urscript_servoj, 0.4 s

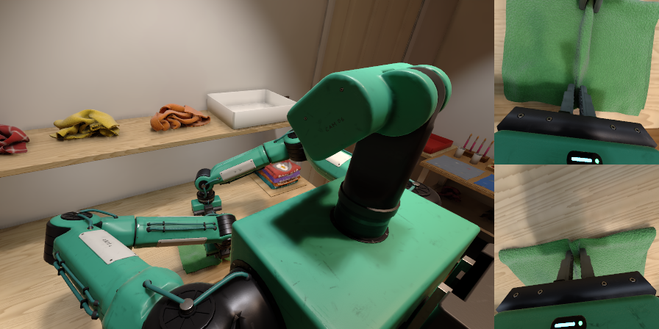R joints 88 12 -116 75 -78 66 -109, 616 -28 20, -12 2 -99, -21 -98 1, 13. L joints 77 20 -110 116 46 -75 95, 465 3 21, 35 -8 -93, -22 -98 1, 10. Torso joints 634. Base. Camera -68 298 757, 70 -51 -51, -56 -83 7
servoj([1.5348, 0.2131, -2.0281, 1.3114, -1.3585, 1.1521, -1.8993]) # right
rq_move(225) # right
servoj([1.3492, 0.3530, -1.9163, 2.0313, 0.8017, -1.3069, 1.6546]) # left
rq_move(231) # left
set_torso([0.634])
set_base([0.000, 0.000, 0.0000])

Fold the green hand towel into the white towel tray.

servoj([1.5330, 0.2134, -2.0296, 1.3115, -1.3600, 1.1499, -1.8991]) # right
rq_move(239) # right
servoj([1.3468, 0.3540, -1.9178, 2.0294, 0.7989, -1.3035, 1.6531]) # left
rq_move(243) # left
set_base([0.000, 0.000, -0.0001])
